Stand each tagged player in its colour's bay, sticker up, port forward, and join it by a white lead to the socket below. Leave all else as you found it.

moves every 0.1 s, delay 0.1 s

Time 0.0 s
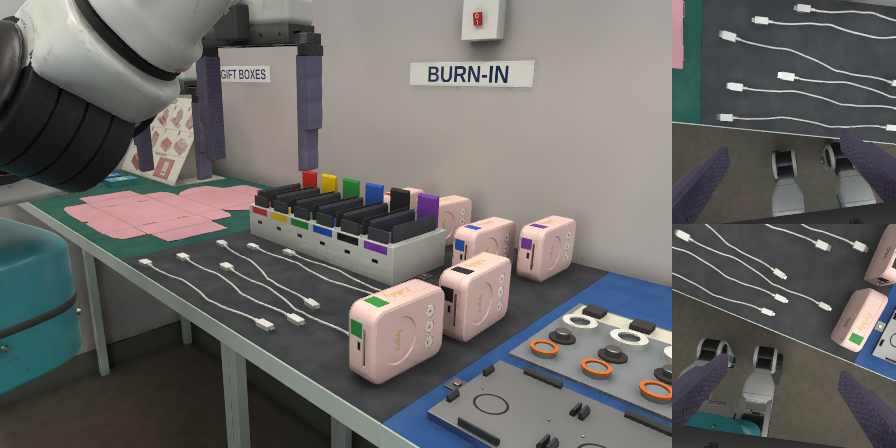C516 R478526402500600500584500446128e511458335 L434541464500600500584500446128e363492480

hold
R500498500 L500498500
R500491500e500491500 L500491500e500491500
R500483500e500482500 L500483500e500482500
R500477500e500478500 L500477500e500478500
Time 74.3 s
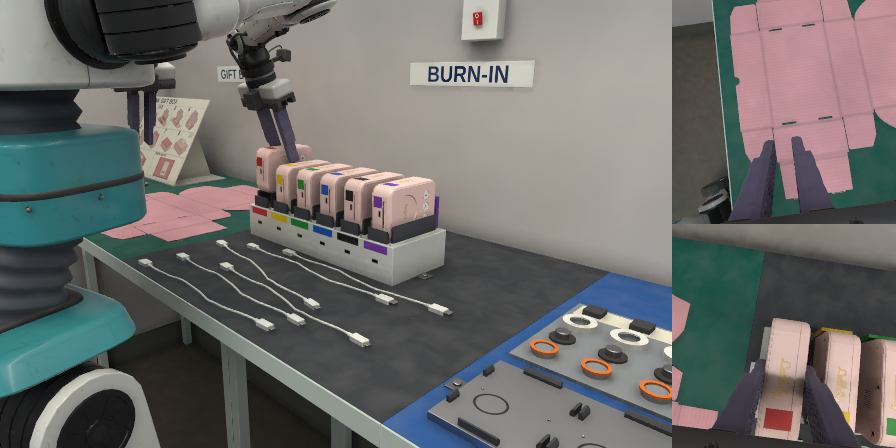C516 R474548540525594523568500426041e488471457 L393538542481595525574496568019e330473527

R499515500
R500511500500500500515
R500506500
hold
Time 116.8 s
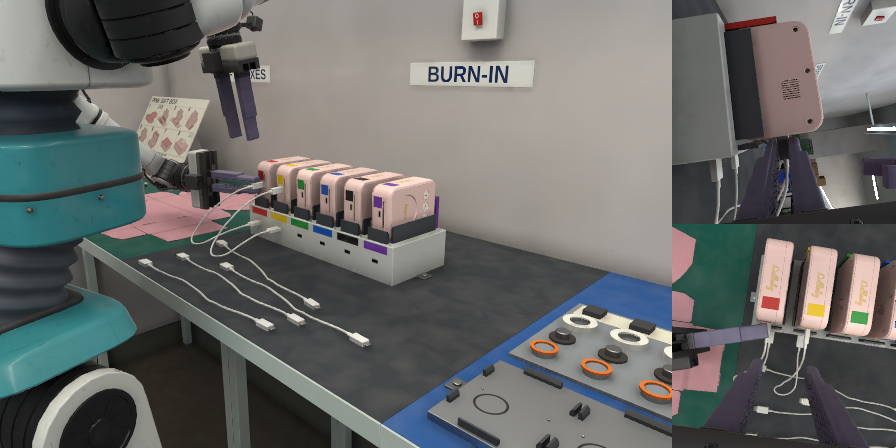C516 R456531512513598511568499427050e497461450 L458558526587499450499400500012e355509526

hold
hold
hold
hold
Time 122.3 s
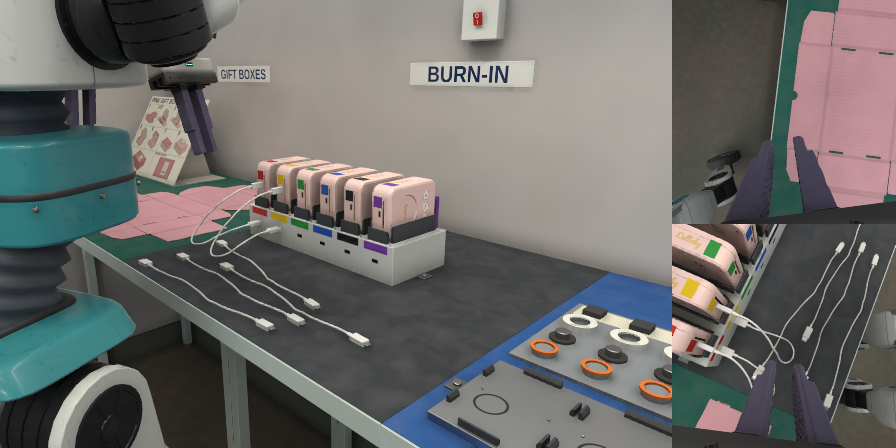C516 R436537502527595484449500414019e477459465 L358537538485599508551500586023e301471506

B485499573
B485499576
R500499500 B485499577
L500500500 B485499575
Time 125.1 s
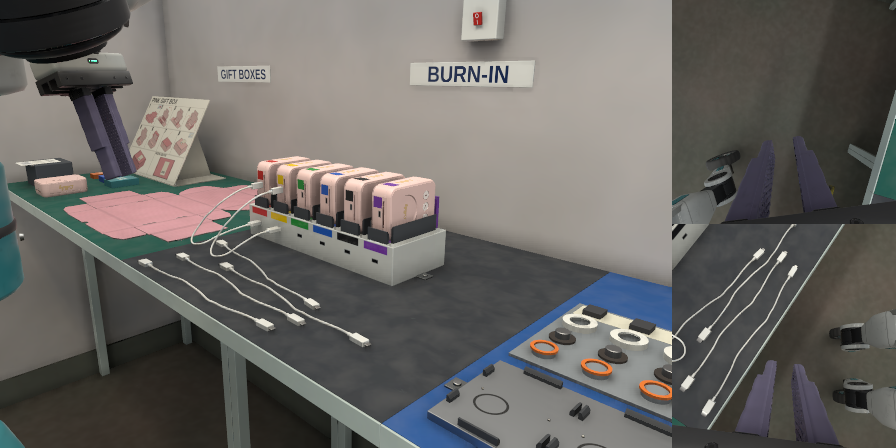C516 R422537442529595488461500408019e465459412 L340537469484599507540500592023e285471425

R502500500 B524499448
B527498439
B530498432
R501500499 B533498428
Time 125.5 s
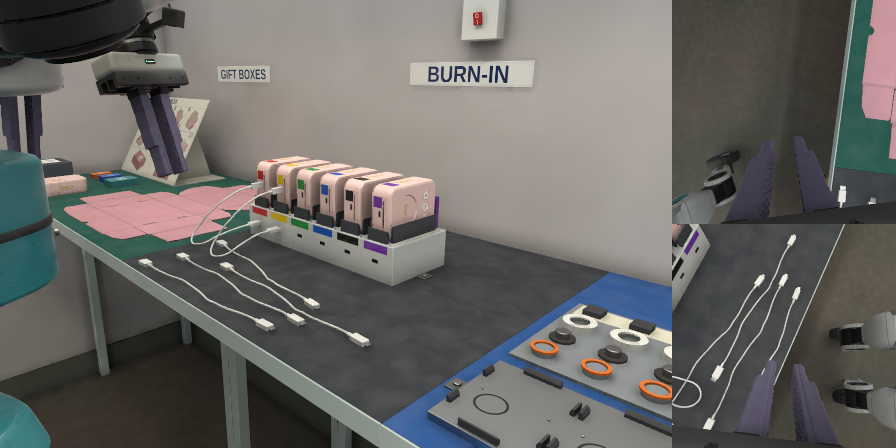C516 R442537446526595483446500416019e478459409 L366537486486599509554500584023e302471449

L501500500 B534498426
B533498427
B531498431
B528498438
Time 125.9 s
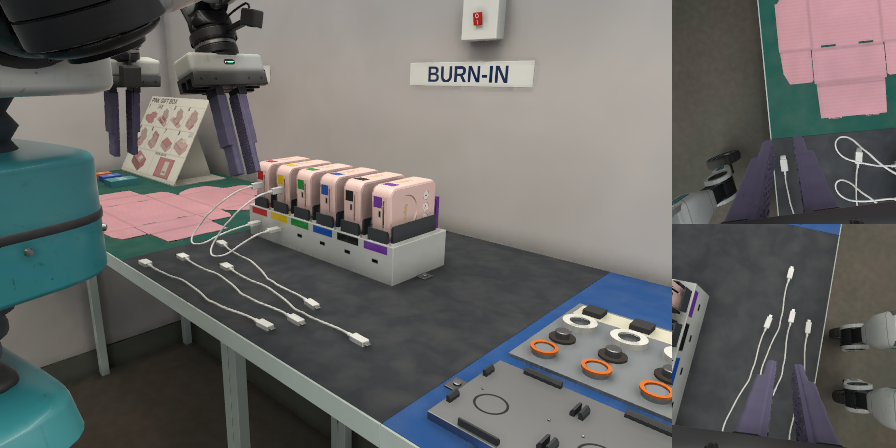C516 R469537446522595478428500430019e496459402 L404538502488599512572501570023e333471480

B524498446
B520499457
B514500470
R498499500 L498499500 B507500483
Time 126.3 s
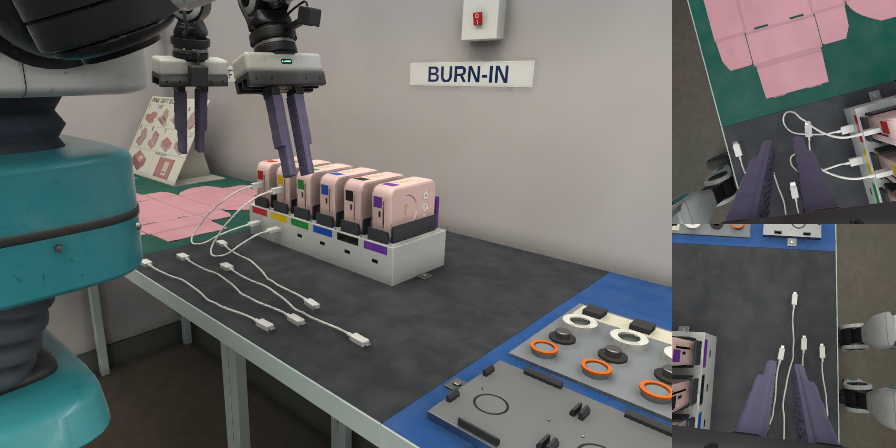C516 R488537443518595475419500442019e508459394 L431537508489598514581501558023e361471499

R498499501 L497499500
hold
hold
hold
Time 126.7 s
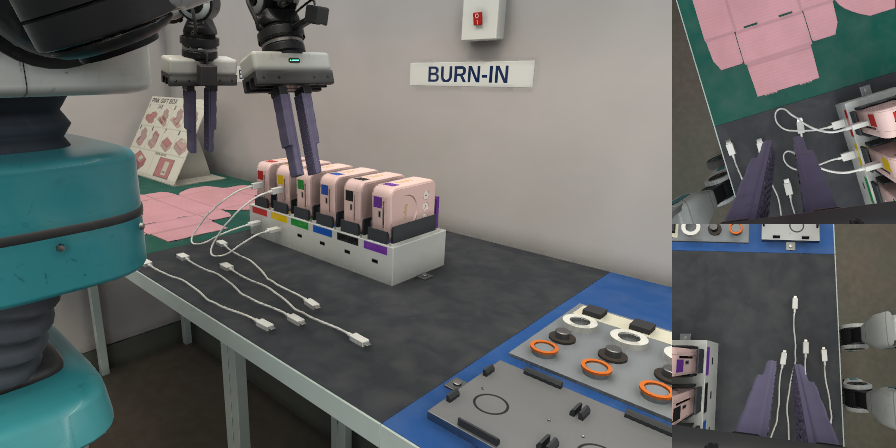C516 R489537442518595475418500443019e510459393 L434537508490599514583500557023e366471501

hold
hold
hold
R500517499 L502506498
R501534497 L504513497500501500500
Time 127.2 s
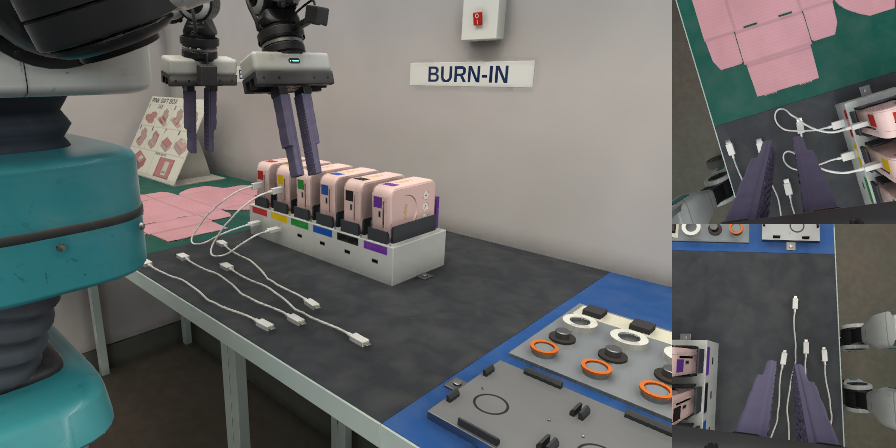C516 R489537442518595475418500443019e510459393 L434537508490599514583500556023e365471501

R501546496500501500500 L505516496
R501551496 L504514496500501500500
R500554495 L503508497
R500553495 L501503499
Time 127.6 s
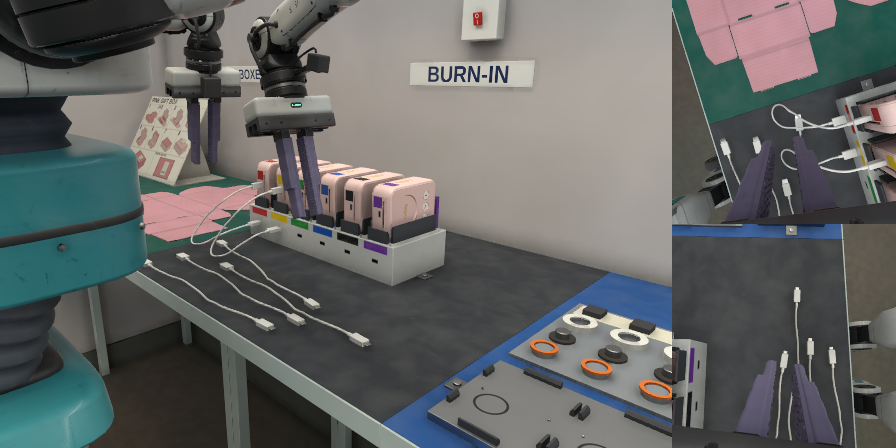C516 R490552441518595474417500444019e511468395 L436542507490599514583500556023e367473502

R500547496500501501500
R500539497
R500522499
R500507500
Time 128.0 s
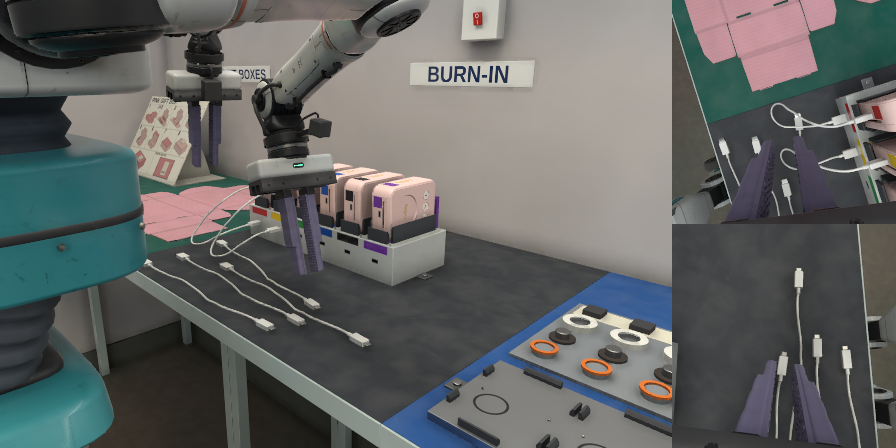C516 R490576439517595473417499445019e512480397 L436544506490598514583500555023e368473502

hold
hold
R502508498
R503516497
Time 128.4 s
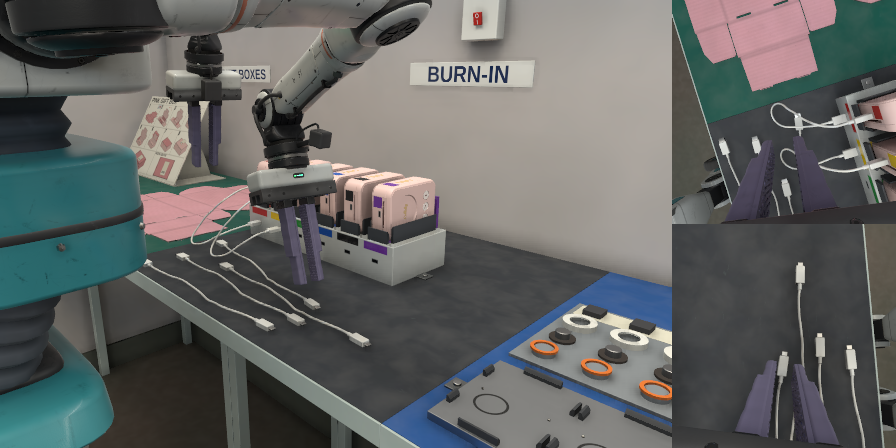C516 R490578439517595474417499445019e512481397 L436544506490599514583500555023e368473502

R502518498500500499500
R500515499
R500511500
R500506500
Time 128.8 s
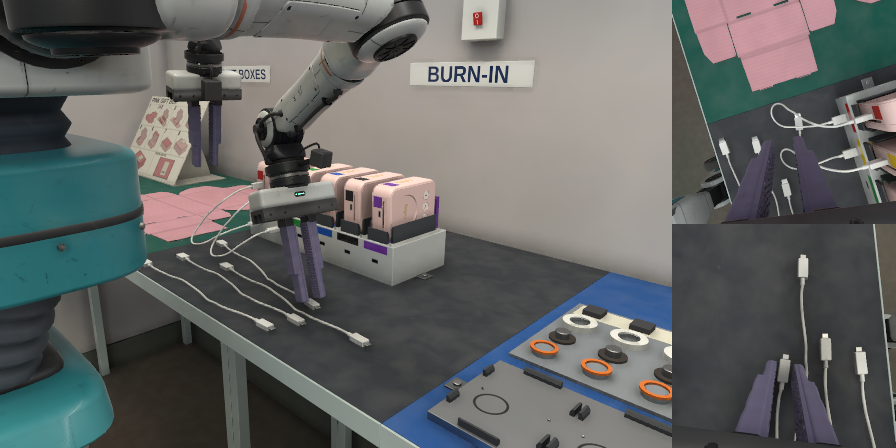C516 R491586438517595474417500445019e511485398 L436544506490599514583500555023e368473502

R500502500
R500501500
R500500500501500500481
hold
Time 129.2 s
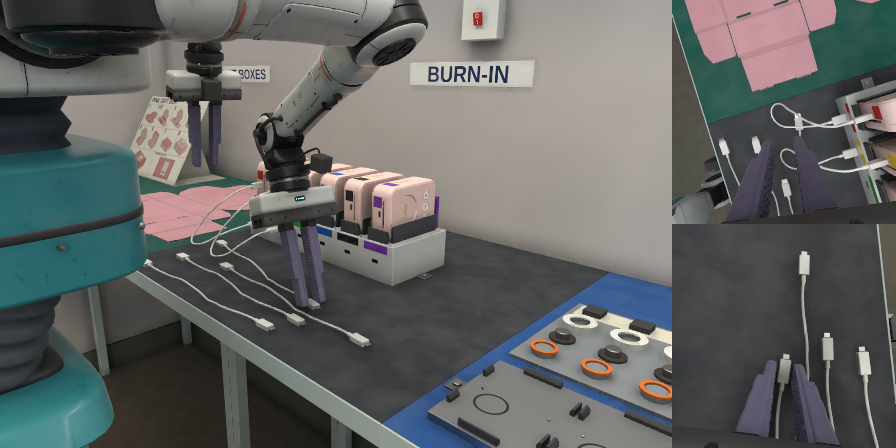C516 R491587438518595474417500445019e511486398 L436544506490599514583500555023e368473502

hold
hold
hold
hold
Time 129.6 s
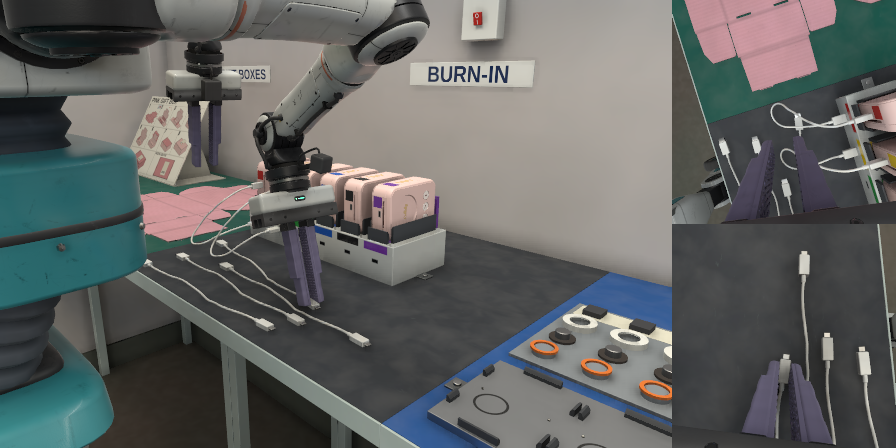C516 R491587438517595475417501445012e511486398 L436544506490599514583500555023e368473502

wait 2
R505491492 L510504489
R511482483e514480487 L522508478
R518482474 L530510470
R522488468 L533511467
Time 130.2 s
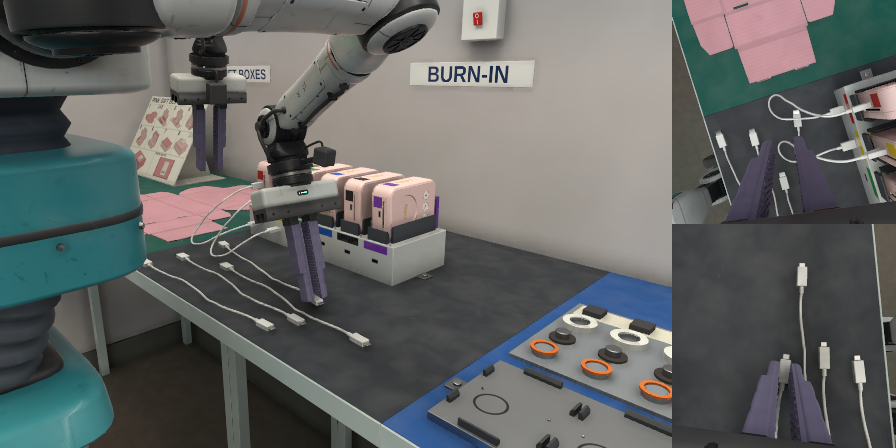C516 R493583434518595475417501445012e514482395 L440546502490599514583500555023e373473502

R524493464 L534515466e542501498
R524497463 L533519467e543502495
R524499464499500500500 L529527471
R524500464 L525534475
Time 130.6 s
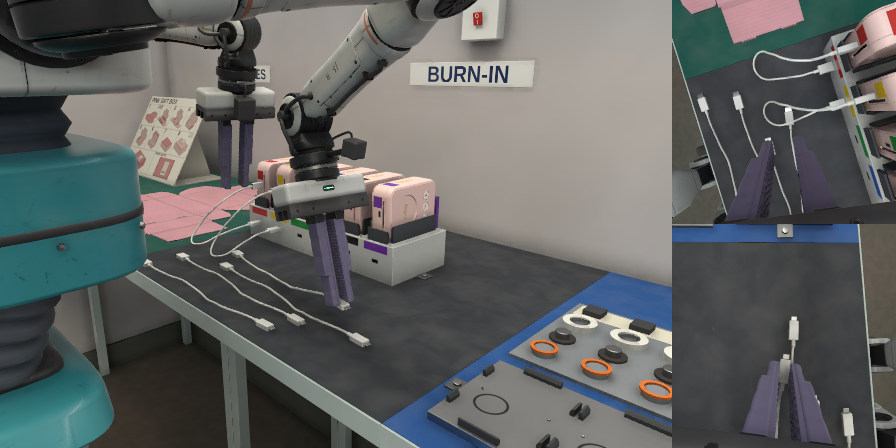C516 R503579419517595475417501445012e525475382 L455552487490598514583501555023e391474501

R523499466 L519541481
R519500470 L513544487
R511500482499500500500 L507542493
L503534498
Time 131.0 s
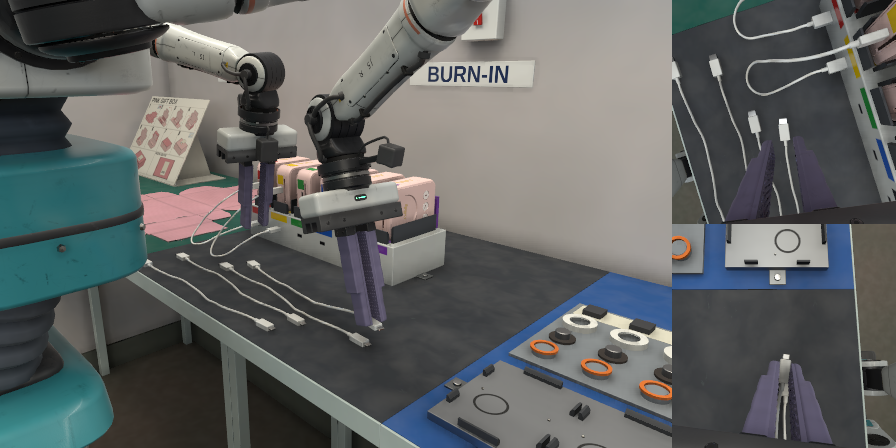C516 R512579404517595475417500445012e532473367 L463569478489598514583501555023e405482498

R500500500499500500500 L500520500
hold
hold
hold
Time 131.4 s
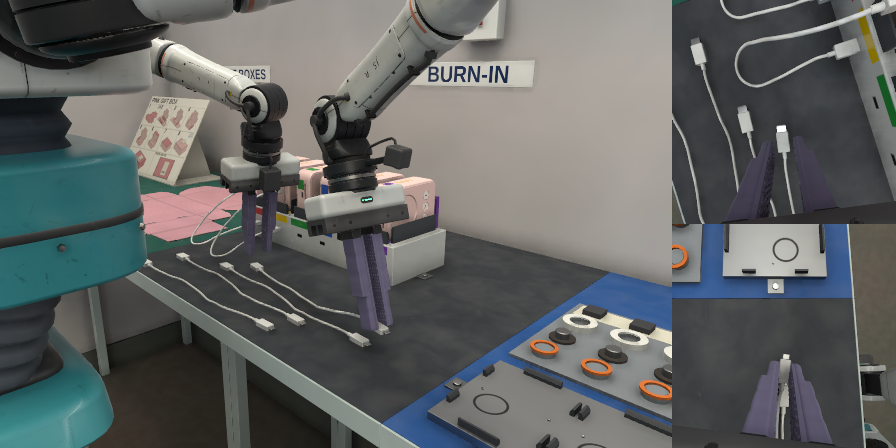C516 R513579403517595474417500445012e532473366 L464579478490598514583501555023e406487498

hold
hold
L499508500500502500500
L499517500
L499519500500502500500
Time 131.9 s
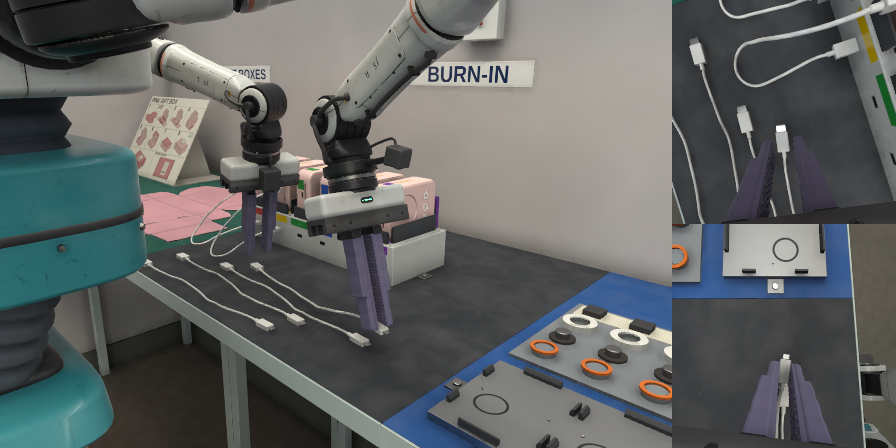C516 R513579403517595474417500445012e532473366 L464580478491599514584500554023e406488498

L499516501
L499511500
L500507500
hold
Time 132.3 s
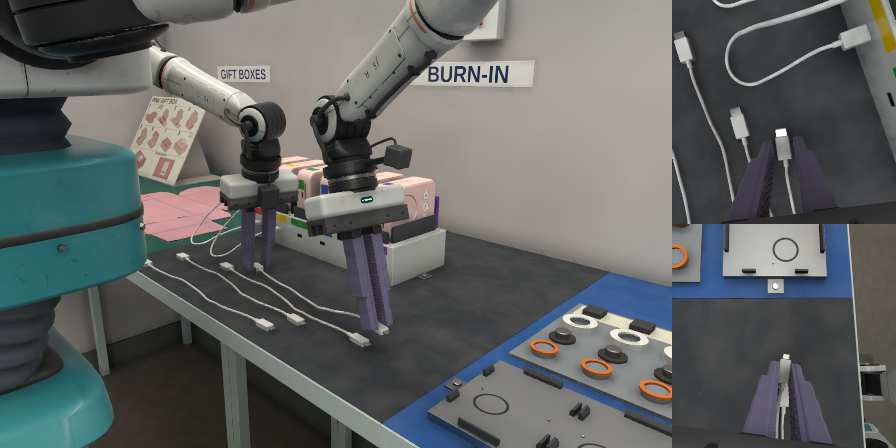C516 R513579403517595474417500445012e532473366 L463587478491598515585500553023e407492497

hold
L500502500500500500477
hold
hold
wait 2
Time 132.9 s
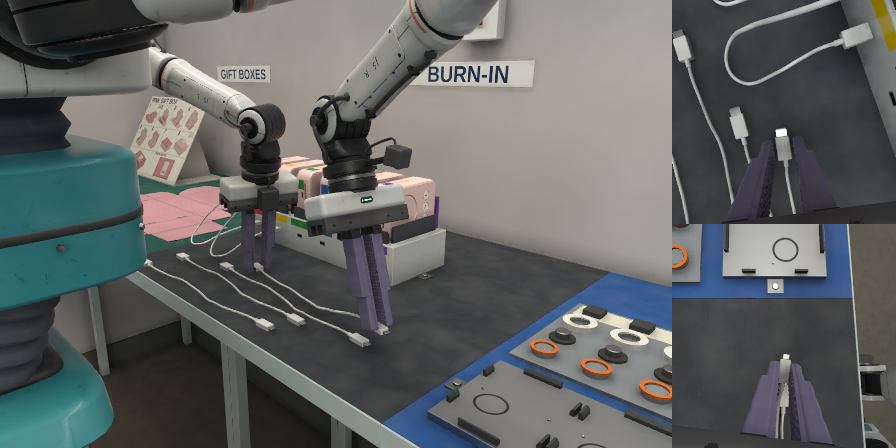C516 R513579403517595474417500445012e532473366 L464587478491598515585500553022e407492497

hold
hold
hold
R501489503504496500500 L500492500
R501479506509492500500 L500483500500502500500
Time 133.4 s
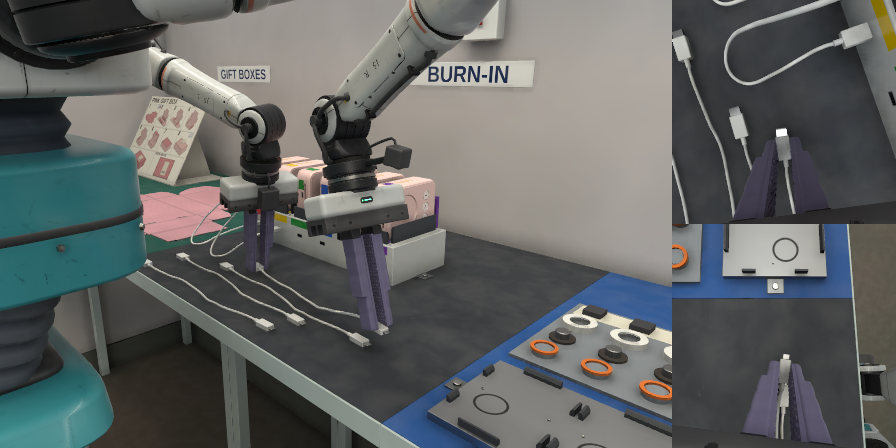C516 R513579403517595474417500445012e532473366 L464587478491598515585500553015e407492497

R500480513512490501500 L501481500500507500500
R499488520513489501500 L500487500500511500500
R499494524513488501500 L500492501500512500500
R499497526514488501500e502498489 L501495501500513500500
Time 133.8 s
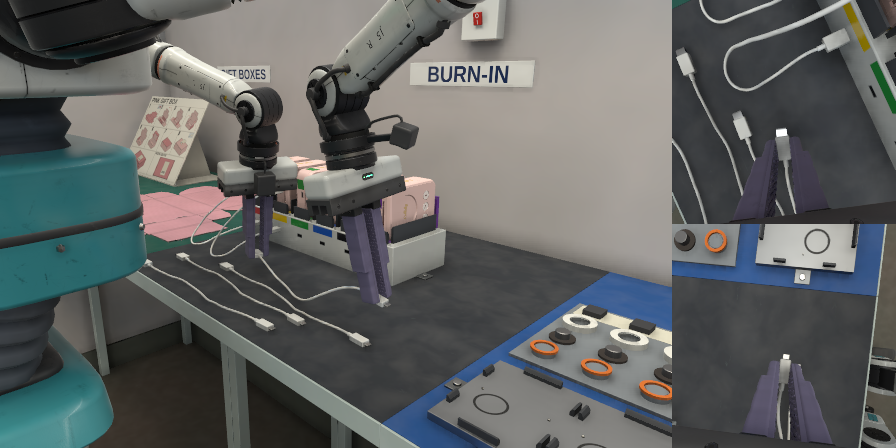C516 R513571410519598495427511433012e534468358 L464580478493598516591500543015e405488498

R499497527514488500500 L501495500500514500500
R499497527514487500500 L501495500500513500500
R498498526514487501500 L500496500500513501500e499493501
R498498525515487501500 L501496501500513501500
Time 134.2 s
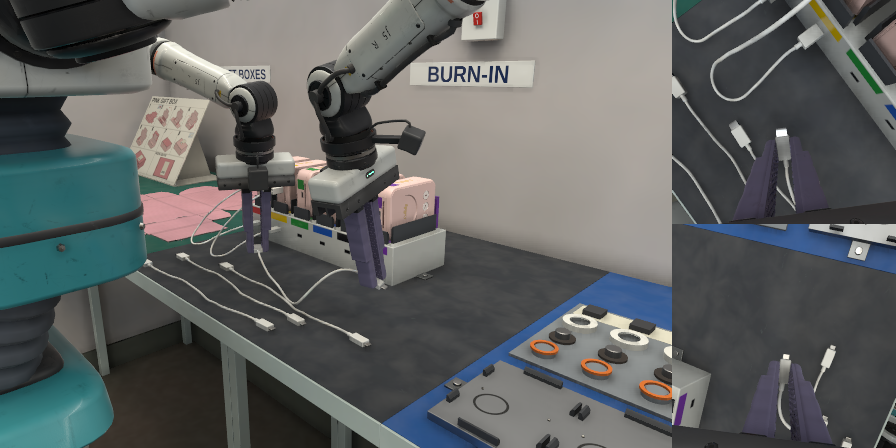C516 R513570422517597519441526424012e535468353 L464578478496599517597500523015e404486499

R498497525515488500500 L502496501500513500500
R498496525514488500500 L501497502500513500500
R497496525514488500500 L501498503500513500500
R497496524515488499500 L502499504500513500500
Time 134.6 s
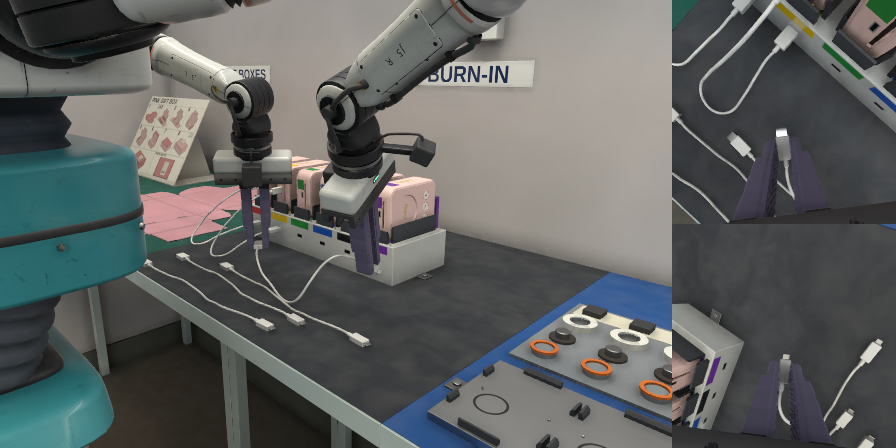C516 R512568433511590542456543421012e537472347 L465577479499598517600500503015e403484499

R496496523515488499500 L503499505500513500500
R495495522515488500500 L504500506500513500500
R494495521515489500500e502525485 L505501507500513500500
R493495520515489499500e502529484 L505502508500513500500
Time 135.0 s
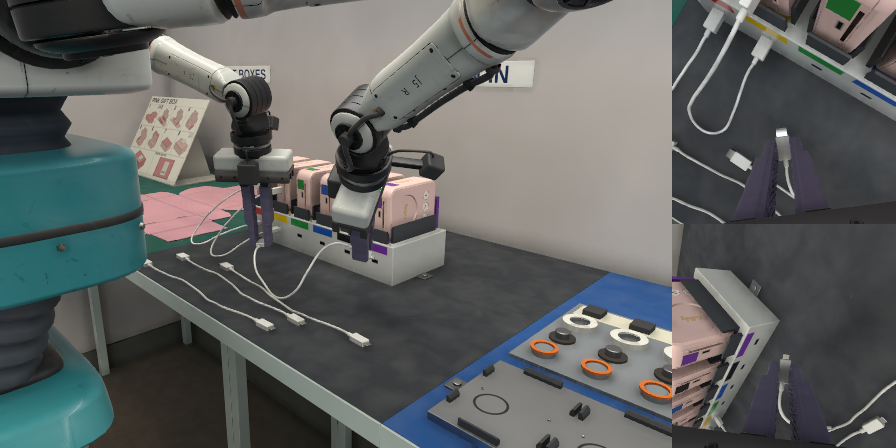C516 R510567442504580560469558425012e538478342 L466576481502598517599500486015e401483500

R491495519516489499500e499533484 L505502508500513500500
R490494518516489499500e498536481 L505502509500513500500
R489493516517490499500e495539482 L505502509500513500500
R487494515517491500500e493539484 L505502508500513500500
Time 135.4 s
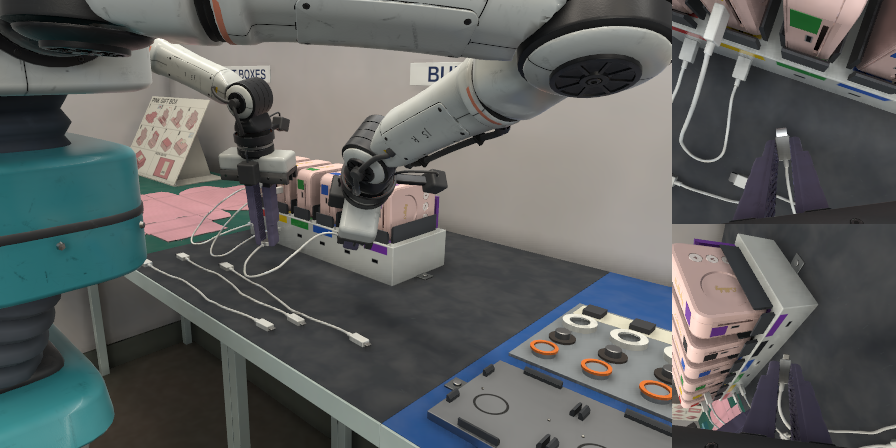C516 R506564451492562578483577438012e538492335 L468577485506599516593500464015e400483500

R486494515516491499500e490541487 L505501508500513499500
R486493514516490499500e488539489 L505502509500513499500
R486493513517491499500 L505503509500513500500
R486493512517491500500 L505502508500513500500
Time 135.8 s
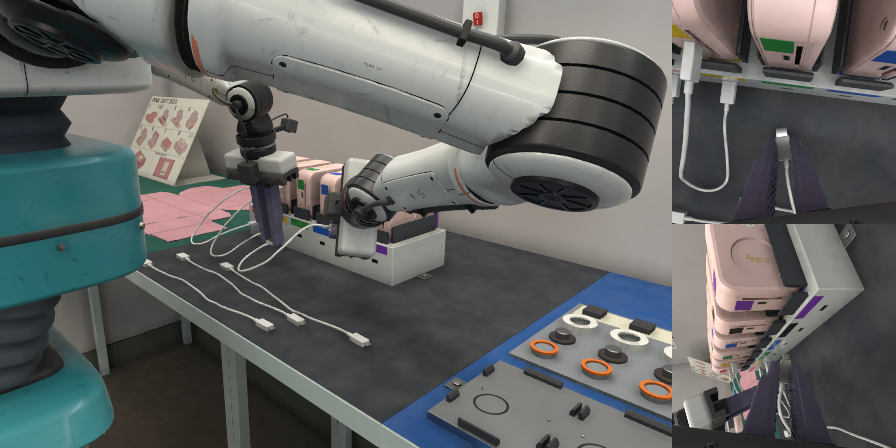C516 R500562457480541589492590457012e534508330 L471578489510598515584500446015e398484501

R485494512517491500500 L505502508500513500500
R484493513517491499500 L505502508500513500500
R484493513517492499500e492519513 L506502509500511500500
R485493512516492500500 L508501510500508500500
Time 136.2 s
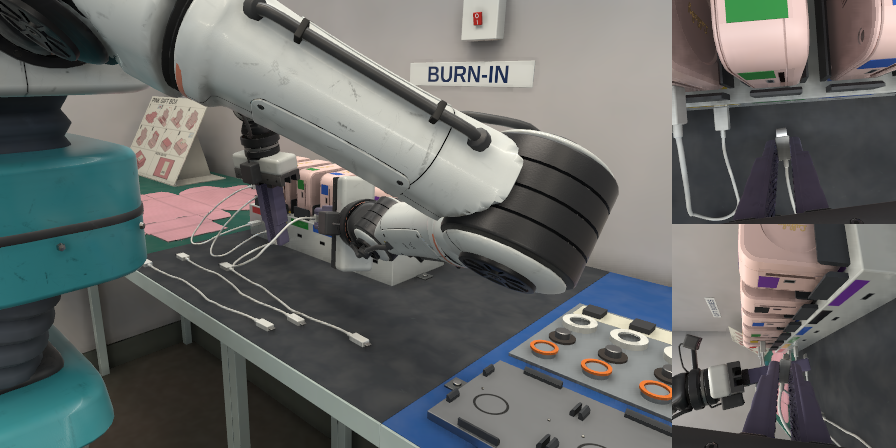C516 R493559463468518593498598480012e529522330 L473579492512598512572500430015e397484501

R488493512514493500500 L509500509
R489495509512493499500e498504519 L509500507
R493497504507496499500e500500513 L505500504
hold
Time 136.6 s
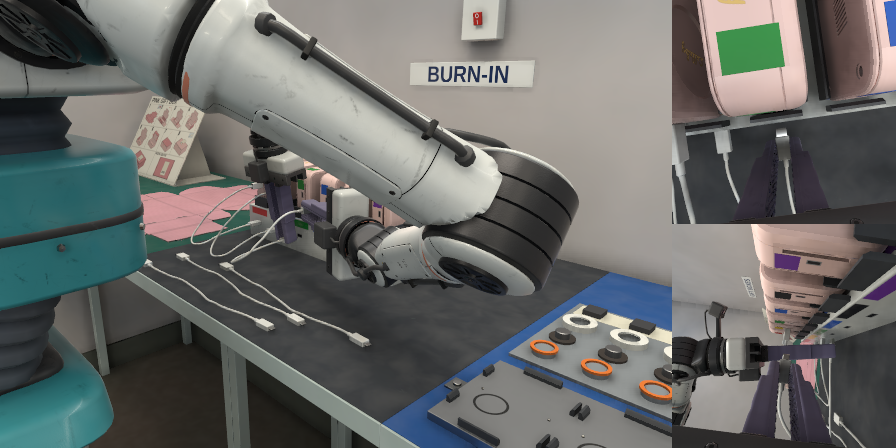C516 R488556467458500591500600500012e527525338 L476579496513599512568500427015e399485500

R499500500
hold
hold
hold
L502499501500501500500
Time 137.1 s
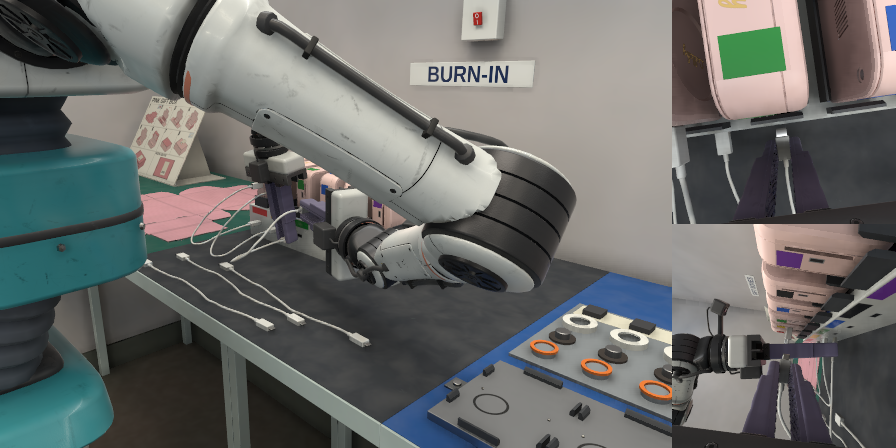C516 R488556467458500591500600500012e527525339 L476579496513598512568500427015e399485500

L504499502
L504500503
L504500504
L505500504
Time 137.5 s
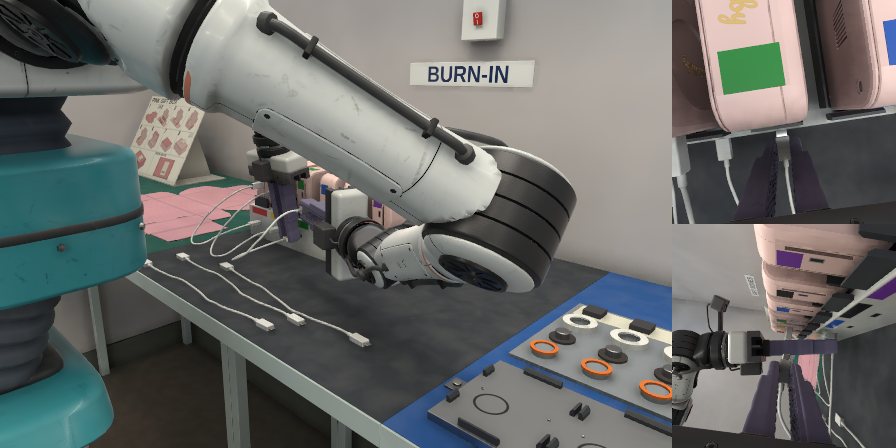C516 R488556467458500591500600500012e527525339 L478579497513599511568500426015e400485500

L506500505
L508500507
L510500510
L512500511
